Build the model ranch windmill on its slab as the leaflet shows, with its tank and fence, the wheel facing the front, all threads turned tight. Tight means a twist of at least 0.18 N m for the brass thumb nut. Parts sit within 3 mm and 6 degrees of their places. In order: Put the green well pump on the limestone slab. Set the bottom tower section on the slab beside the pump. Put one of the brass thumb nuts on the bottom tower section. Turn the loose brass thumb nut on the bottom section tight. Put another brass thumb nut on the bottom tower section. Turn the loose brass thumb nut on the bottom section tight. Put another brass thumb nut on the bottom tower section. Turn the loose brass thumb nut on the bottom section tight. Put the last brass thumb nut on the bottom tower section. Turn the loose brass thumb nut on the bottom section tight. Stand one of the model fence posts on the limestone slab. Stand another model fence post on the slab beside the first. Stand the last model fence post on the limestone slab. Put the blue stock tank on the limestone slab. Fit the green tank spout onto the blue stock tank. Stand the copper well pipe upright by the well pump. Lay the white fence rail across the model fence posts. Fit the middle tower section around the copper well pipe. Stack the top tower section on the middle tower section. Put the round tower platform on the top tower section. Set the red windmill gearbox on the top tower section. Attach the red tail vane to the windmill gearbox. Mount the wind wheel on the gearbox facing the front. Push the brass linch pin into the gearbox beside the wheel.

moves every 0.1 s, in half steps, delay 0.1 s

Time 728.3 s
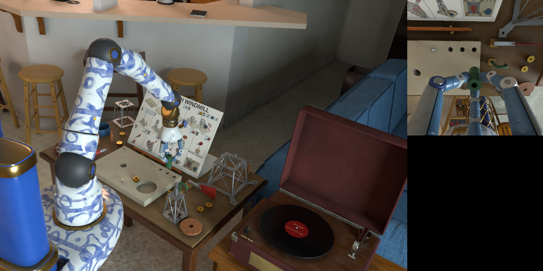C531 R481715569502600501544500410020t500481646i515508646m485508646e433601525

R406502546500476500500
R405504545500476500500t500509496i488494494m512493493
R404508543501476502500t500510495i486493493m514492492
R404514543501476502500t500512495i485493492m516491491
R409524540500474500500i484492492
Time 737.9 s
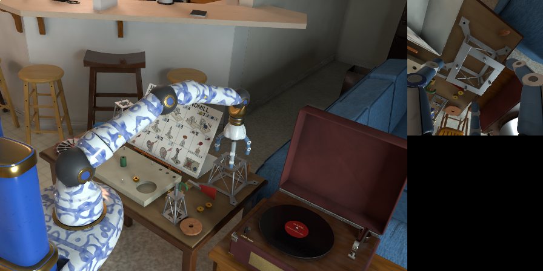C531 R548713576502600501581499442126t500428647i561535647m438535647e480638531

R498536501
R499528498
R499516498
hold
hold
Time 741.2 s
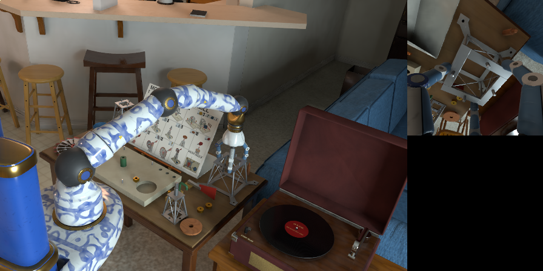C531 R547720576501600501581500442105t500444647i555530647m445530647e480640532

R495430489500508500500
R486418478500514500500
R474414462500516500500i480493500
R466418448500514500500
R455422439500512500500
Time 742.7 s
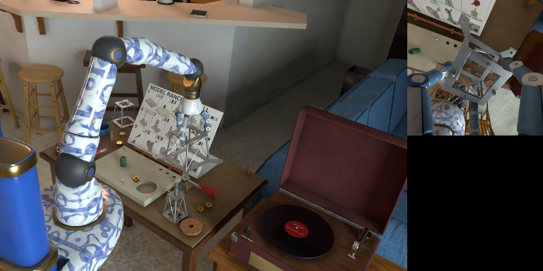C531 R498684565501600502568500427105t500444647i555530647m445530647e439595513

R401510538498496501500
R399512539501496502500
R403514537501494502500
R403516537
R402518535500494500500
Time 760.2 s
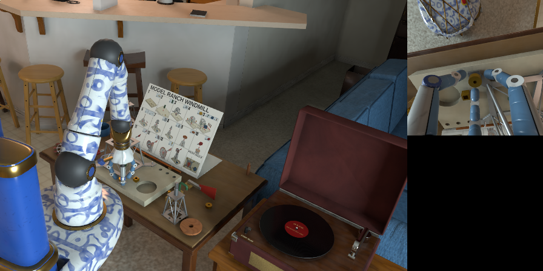C531 R441739559500600502478498597040t500473646i524514647m476514647e438602526

R500498500498480501500
R485498495497478499500
R460498485
R465498482500496500500
R507498489
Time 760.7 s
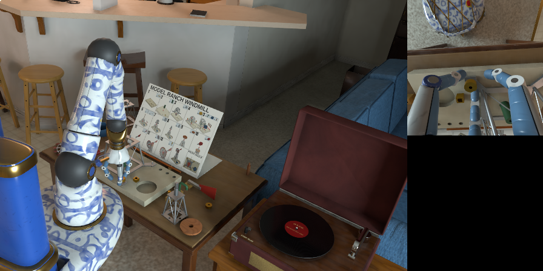C531 R436738557500600501466499594043t500473646i524514647m471517648e435601525

R529500482m505497498
R518502465m505495498
R520500469m505493498
R542498493m509490497
R541498524m510492497
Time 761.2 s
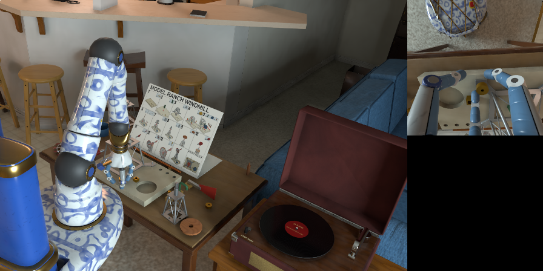C531 R443738553500600501466499594040t500473646i524514647m475514646e441601522

R511500540m502498500
R501500539m499502501
R520496537i497503499m497503501
R515498521
R476504496i488500497
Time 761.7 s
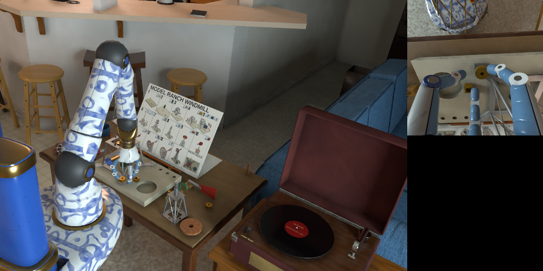C531 R447738561499600500465500594046t500473646i534516648m476514646e443603525

R442504479i486499497
R433502476
R461500482i499500500
R505500490i502499501m502499500
R527500483m505497499
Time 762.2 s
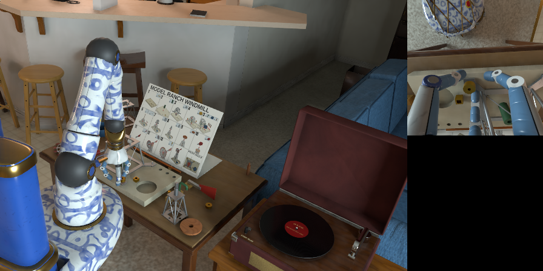C531 R437738557500600501466499594042t500473646i522514646m473518647e436601525

R520500464i502500501m505495499
R521500466m505493498
R542500493m508490498
R541498524m509492497
R511500540m502499500
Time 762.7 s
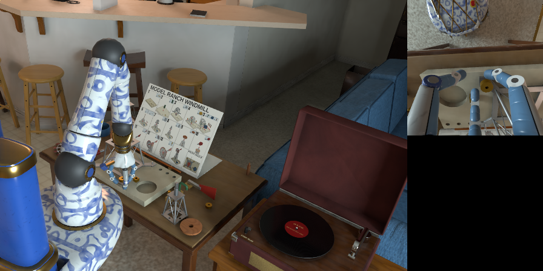C531 R445738554499600501466499594038t500473646i525513647m477512646e442601523

R499498540m499501501
R520496537i497503500m498503501
R517498520
R476502496i489500498
R441504480i486498497
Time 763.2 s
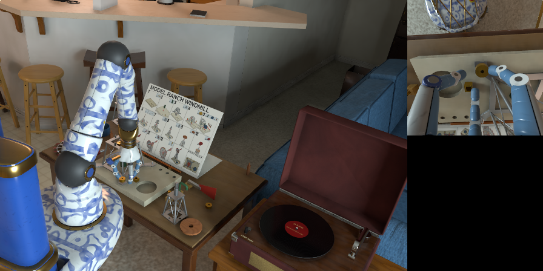C531 R445738560499600500466499594042t500473646i529515648m476514647e442603525

R431502477
R461502482i498500500
R507500489i502500500
R529500482m502497499
R520500464i502500500m501494499
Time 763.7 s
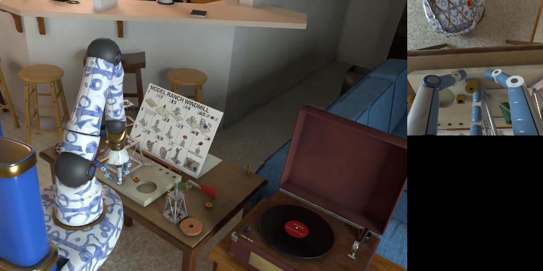C531 R439739556500600501466499594042t500473646i523514646m475521647e438601524

R521500466m503493498
R542500493m507489497
R541498524m509490497
R513498539m502497500
R501498539m499501501
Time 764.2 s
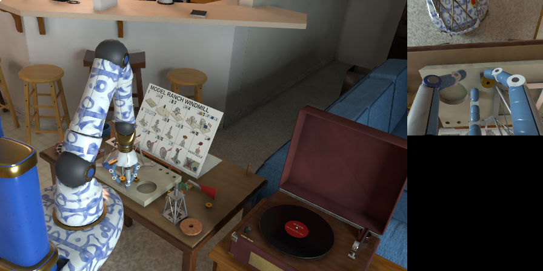C531 R445738556499600500465500594039t500473646i528509646m478511645e442602523

R521496538i497503500
R516498523
R476504496i488499498
R456504485i486498497
R472502489
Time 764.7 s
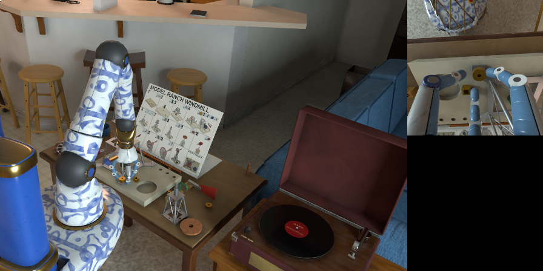C531 R442738559500600501466499594039t500473646i525514646m476513646e440603525

Ri498500500
Ri502500501
hold
R485500495
R458500486i501500500
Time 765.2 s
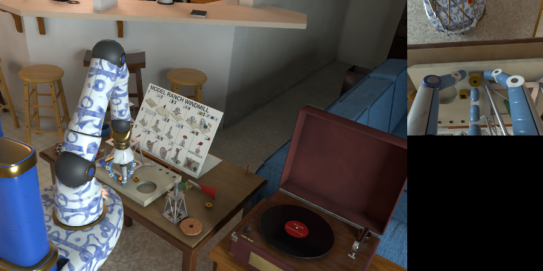C531 R440739559500600501466499594039t500473646i523514646m476513646e439602525

R464500484
R505500490
R529500482m505497499
R520500464m504495499
R521500466m504493498
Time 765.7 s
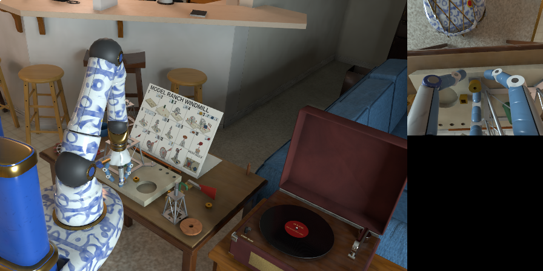C531 R439739554500600501466499594045t500473646i524514646m470521648e438601523

R541498494m509490497
R541498524m510492497
R511500540m502498500
R501498539m498501501
R520496537i497503500m497503501
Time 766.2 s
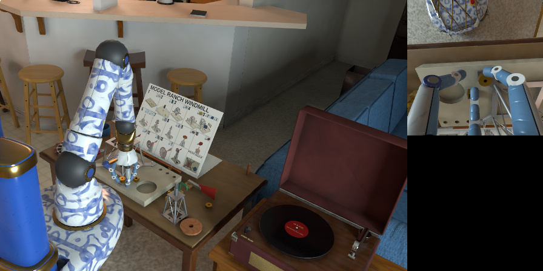C531 R445738558500600500465500594040t500473646i530510647m478512646e442603524

R516498523
R477504498i489500498
R441504480i486498497
R430502475
R461500482i498500500
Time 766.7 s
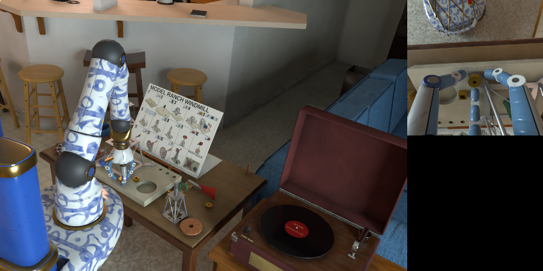C531 R437739558500600501466499594040t500473646i522514646m474515647e437602525

R507500489i502500501
R529500482m503496499
R520500464m502494499
R522500467m504493499
R542500493m508489498
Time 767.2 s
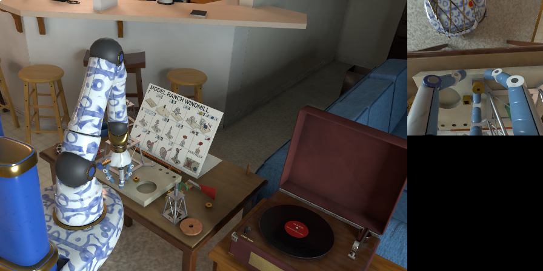C531 R441739553500600501466499594044t500473646i524514647m470519648e439601523

R540498522m509491497
R511498540m502498499
R502498541m499501500
R521496538i497503500m498503501
R515498521i494502499
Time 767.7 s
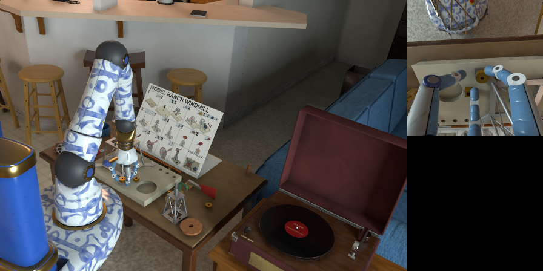C531 R446738560500600500465500594045t500473646i534514648m477513646e443603525

R476504496i488499497
R442504479i487498497
R430502475i492499498
R460500480i499500500
R507500489i502500500
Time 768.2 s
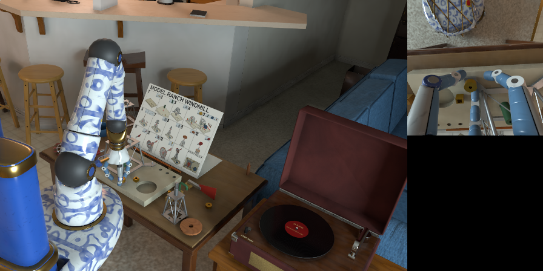C531 R436739557500600501466499594041t500473646i521514646m473517648e436602525

R529500482i503500501m503496499
R520500464m502494499
R522500467m504492498
R542500493m508489497
R541498524m509491497
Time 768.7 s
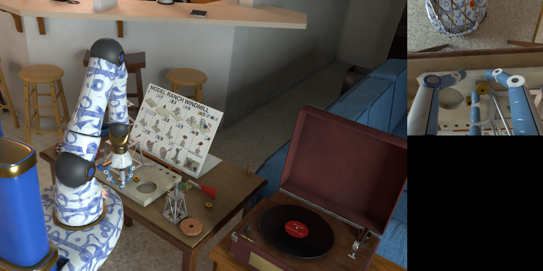C531 R443739553500600501466499594040t500473646i524514647m475514646e441601523

R511498540m501498499
R501498539m499501501
R520496537i497503500m498503501
R515498521i494502499
R476502496i488499498
